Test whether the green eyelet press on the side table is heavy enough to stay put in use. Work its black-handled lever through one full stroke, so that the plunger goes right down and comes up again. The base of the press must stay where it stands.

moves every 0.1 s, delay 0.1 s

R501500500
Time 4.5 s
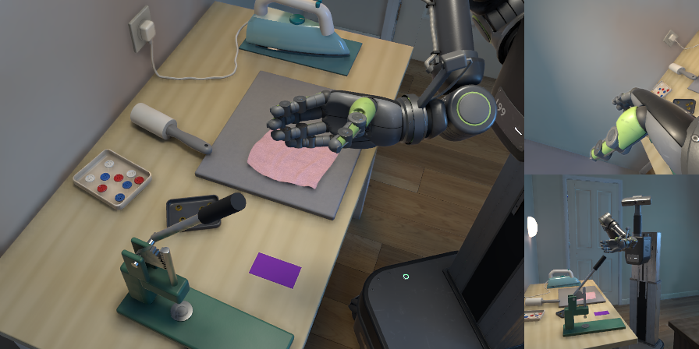C551 R517620365426486434433524570083t516498613i525600610m507602614r489602610l471598591e569584441

Rt506503501i500503499m500501500
Rt532522500i501508497m500508498r500503499
Rt551547488i502520488m499521491r498513494l497504498
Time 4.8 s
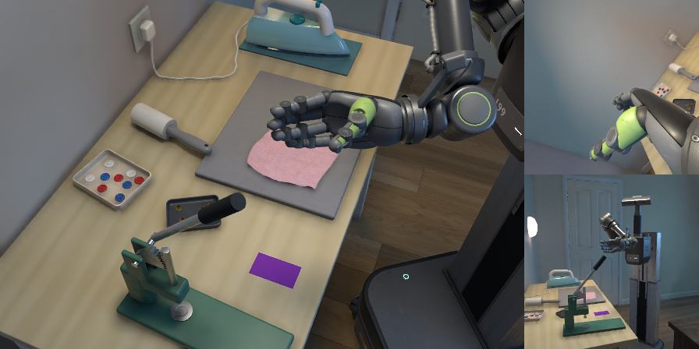C551 R517620365426486434433524570083t520499614i525602609m507603614r489602610l471598591e569584441

Rt546568470i503526481m499527486r496521487l494508495
Rt514574458i503523481m498525484r494525481l490513489
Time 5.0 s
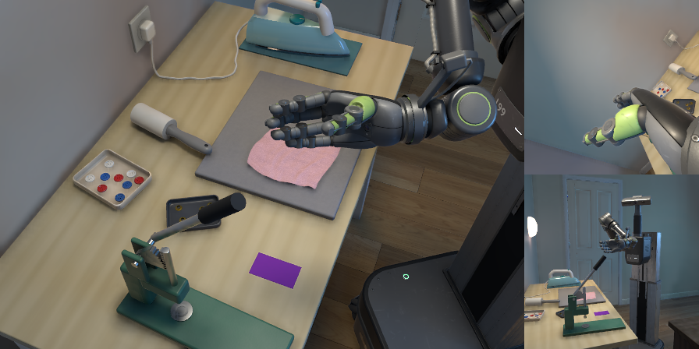C551 R517620365426486434433524570065t567537604i527616601m506621607r487612605l468601589e569584441

Rt490555466m499515489l490513487
Rm499508493l494508491
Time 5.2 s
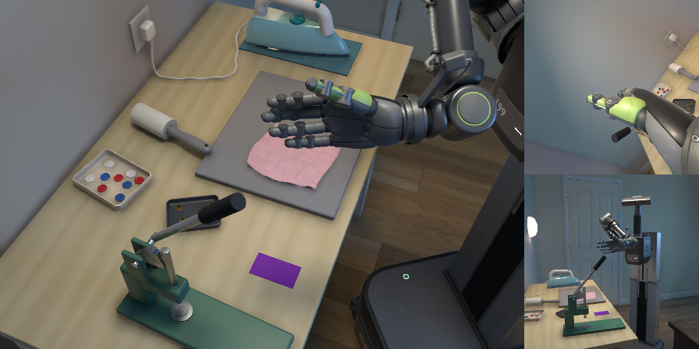C551 R517620365426486434433524570039t573573581i528626594m505632600r484623598l463607584e569584441

Rt487511494m500507493
R500499499t492505498
